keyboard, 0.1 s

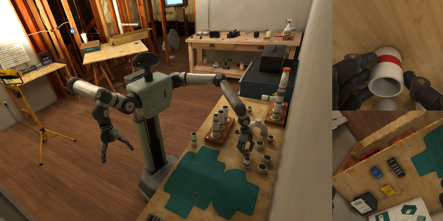R -340 702 714, 10 99 -13, 83 -1 55, 126, tips 0 -75 145, 23 74 147, 0 74 147, -23 74 147. L 431 1054 975, 9 96 -25, 95 0 33, 37, tips 0 27 146, 23 -21 146, 0 -28 148, -23 -21 147. Base. Camera 1102, -7 55 83, 99 13 0

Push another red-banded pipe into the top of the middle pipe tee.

L> x16 thumb 0 -8 -5 index 0 6 -2 middle 0 6 -3 ring 0 5 -2
